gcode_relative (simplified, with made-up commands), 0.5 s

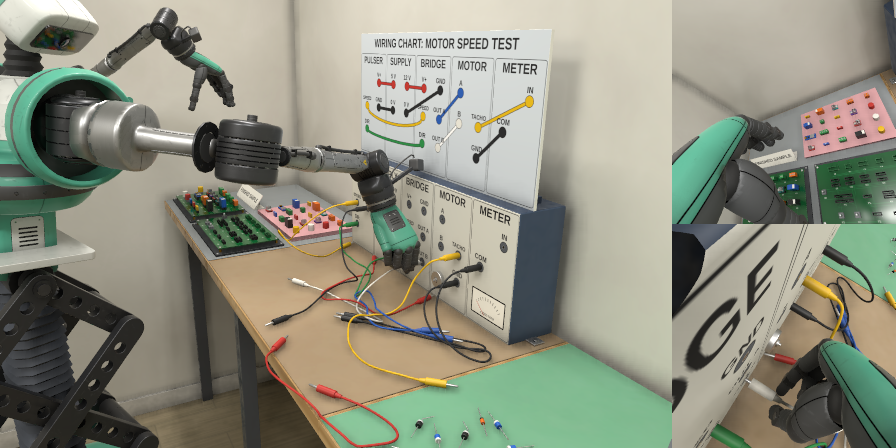R 554 -486 63, 33 25 -91, -25 -91 -34, 4, tips 14 33 124, 16 60 125, 7 44 68, -10 41 61, -22 40 55. L 512 113 353, 0 0 -100, -100 0 0, 96, tips 15 12 123, 21 -106 124, 4 -106 125, -13 -107 122, -28 -104 102. Base. Camera -320 -1164 510, 67 67 -31, 70 -71 -1

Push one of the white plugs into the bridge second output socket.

T1 G91 G1 X0.0 Y0.0 Z0.0 A0.0 B0.0 C0.0 S0.0
T1 M100 (thumb) 0.1 4.4 0.0
T1 M100 (index) 0.4 -4.0 0.2
T1 M100 (middle) 0.0 -0.7 3.0
T1 M100 (ring) 0.0 -0.5 2.4
T1 M100 (little) 0.5 -1.0 2.7
